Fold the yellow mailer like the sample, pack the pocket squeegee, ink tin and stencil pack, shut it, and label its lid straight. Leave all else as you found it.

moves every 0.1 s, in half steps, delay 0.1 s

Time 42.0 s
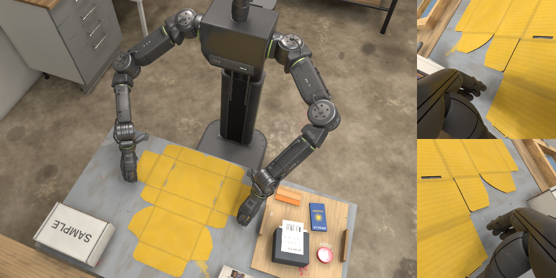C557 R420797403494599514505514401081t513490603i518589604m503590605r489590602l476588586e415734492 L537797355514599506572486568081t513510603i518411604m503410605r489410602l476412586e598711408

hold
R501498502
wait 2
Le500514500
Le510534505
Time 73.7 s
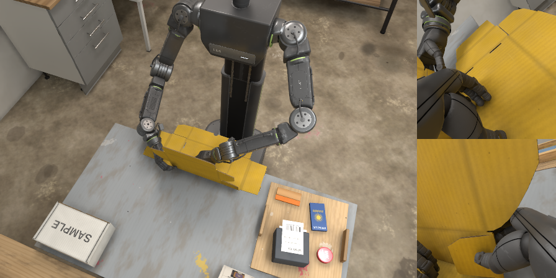C557 R463794408583550476472500404011t513533604i517562605m506552608r490555601l477554592e447761513 L496802412499600500596501471045t513488605i518431606m503430605r489432602l477430592e585730415

R494500516t500491500i500506500m500505498r500507500l500506500
R485498517t499481500i500511501m499511497r500512501l500510500 Lm500503501
R479498519t499474499i500515501m499517497r500515501l500514500 Lt500495500i500505499
R473498520t500477499i500515500m498521496r500517501l500514500 Lm500504501
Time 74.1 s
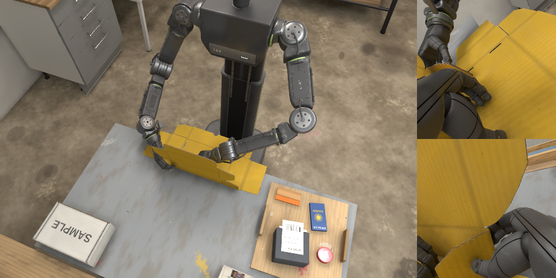C557 R462794411583550475472500404033t513521604i518571606m506561606r490565602l477562592e446761515 L496802412499600500596501471045t513488605i518431606m504430605r489432602l477430592e585729415

R468496524t500482500i500513499m499517499r500519500l501514498
R452488541t500489500i500510498m498510500r500512500l501510498 Li500499500
R445480562501502497500i500506499r500507500l500506498 Lt499495500i500497501m500505501
R463478593500506488500t500498500m499501501r500500499l499504498 Lt499496500
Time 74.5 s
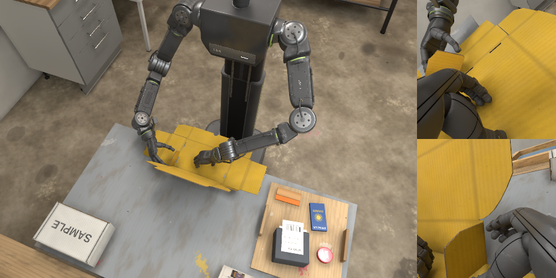C557 R454792418583550475471500404074t513499604i518588604m504581605r490585602l477580590e442759521 L496802412499600499596500471043t513488605i518434605m504431605r489432602l477430592e585729415

R494478616499508477500r500498500
R525482629498510468500i500498501r500496500 Li500498500
R545486631498512463500i500497501m500499500 Lm499505501
R556490630496514462500i500496501 Li500497500
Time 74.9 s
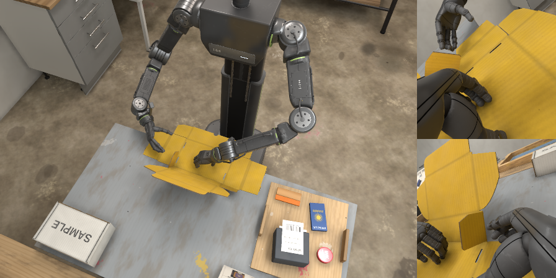C557 R454789435587539470467503406075t513498604i518589604m503581605r490582602l477579590e444758537 L496802412499600499596501471044t513488605i518434605m504431605r489432602l477430592e585729415

R566492627495514463500i500495501
R579500618495516463500i500496500 Lm500506500
R594508608493518464500i500496500
R607514598490520463500 Lt500496499
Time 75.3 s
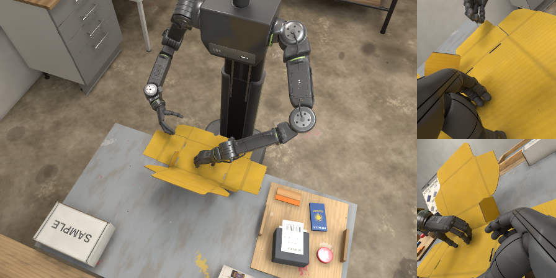C557 R468788458590517460458509410071t513498604i518582605m503581605r490581602l477579590e463756562 L496802412499600499596500471045t512489605i518432605m503431605r489432602l477430592e585730415

R614518590491520465500
R614522583491522465500e622464554 Lm500506500
R610532574491522468500e589464542 Lm500507500
R594560549491520472500e560488508 Lt500497500
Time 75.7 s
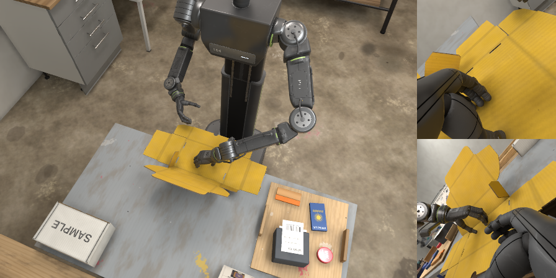C557 R487791473585496448449513415070t513498604i518581605m503581605r490581602l477579590e485751572 L496802412499600499596501471044t512488604i518432605m503431605r489432602l477430592e585730416

R575588520493518478500e552520466 Lm501507500
R554606488496516483500e543546431
R537602462497514488500 Lt500498500m501507500
R516570432 Lt500498501
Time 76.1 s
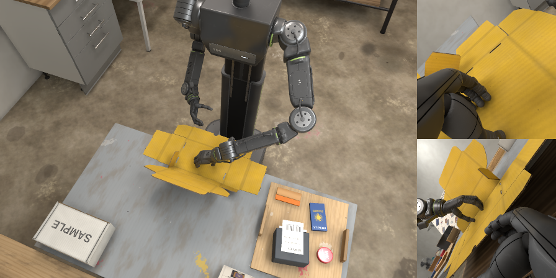C557 R497806474578484440442516420070t513498604i518581605m503581605r490581602l477579590e493756563 L496802412499600499596501471043t512488604i518432605m503433605r489432602l477430592e585730416

R497526416502500499500 Lt500499501i500501500
R489472436507490507500
R485434467511480517500 Lt500500501
R486426485512476526500 Lt500501501m500501501
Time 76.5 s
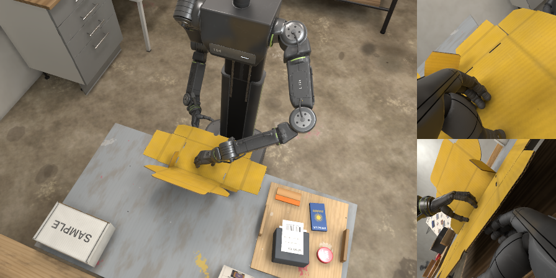C557 R497806463581488443445517418070t513498604i517580605m503581605r490581602l477579590e490759559 L496802412500600500596500471041t513487604i518431605m504436605r489432602l477430592e584729415

R484434487511474531500
R482446480507476533500 Li500502501m500500501
R482452476507476536500 Lt500502500m500498501
R484460475506478539500 Li500502500
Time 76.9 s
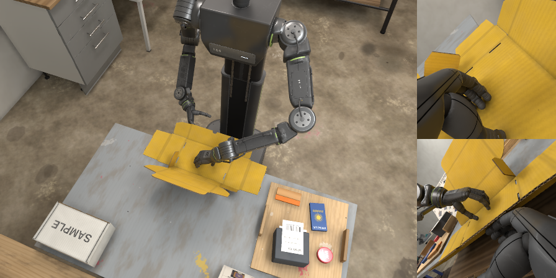C557 R494796461589507455455513412070t513498604i515580605m503581605r490581602l477579590e475756565 L496802412500600499596500471041t512487605i518432606m504437605r489432602l477430592e584729415

R484468472507480541500i503501500 Lm500496501
R485474469507482541500i503501500 Lt500503500
R484478468507484541500i502501500 Lm500495501
R484480468507484543500i500501500m502502500e370468454 Li500503500m500494501
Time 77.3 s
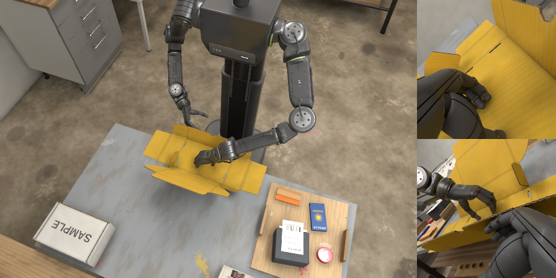C557 R492793458590527465462509408069t513498604i518581605m501579605r490581602l477579590e460754563 L496802412500600499596500471041t512487605i518432605m504436605r489432602l477430592e585729415

R484480468505486544500i499500500m503503500e404476455
R483482466504488543500m503504500e460496469 Lt501504500m499493500
R484488465505490544500e505514478 Lm499493500
R484494465503494546500m502504499e528526481 Lm499493501
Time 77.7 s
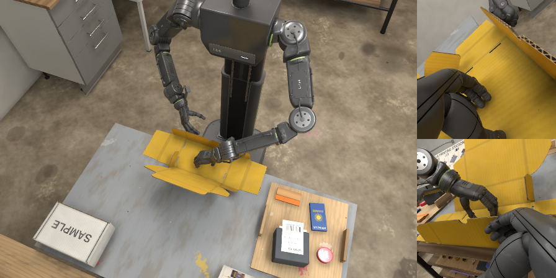C557 R489790453583549473468503405070t513498604i518581605m504579606r490581602l477580590e443750557 L496802412500600500596500471043t512488604i518432605m503433605r489432602l477430592e585730415

R484498465505496547500m501504499
R487502465503498546500 Lm500497501
R486506464502498547500r500503499 Lt501504501i500503501
R487512465502500547500m499503499 Lt501505501
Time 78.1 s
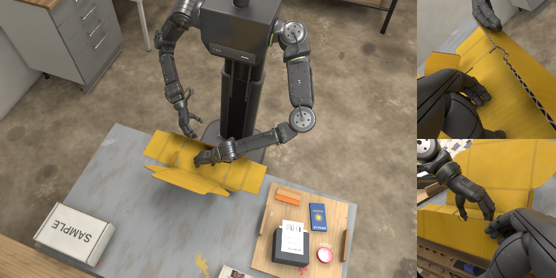C557 R487790447565572477471496405071t513498604i518581605m505582605r490579603l477578591e450756553 L496802412499600500596501471044t512488604i518432605m503431605r489432602l477430592e585730416

R488514467500502543500m499500500r500504499 Lm500498501
R492512477500502529500m499498500r499505499
R495508489l499505498 Li499503500m500500501
R499502503502500492500r499506500l499505498 Lt501506500
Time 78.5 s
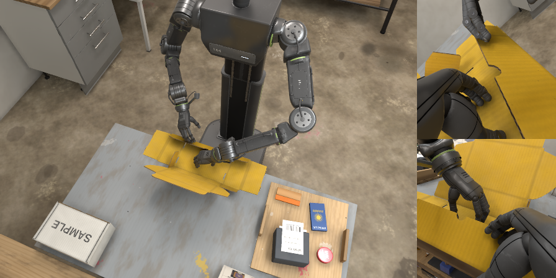C557 R485792443551583475471489405071t513498604i518581605m504582605r490579602l477580590e456760550 L496802412499600500596501471044t512488605i518432606m503430605r489432602l477430592e585730416

R502498518506498480500r499506500l499505498
R506496539510500479500r499506500 Lm501501500
R508498557514502488500 Li500503499
R503510574514506496500
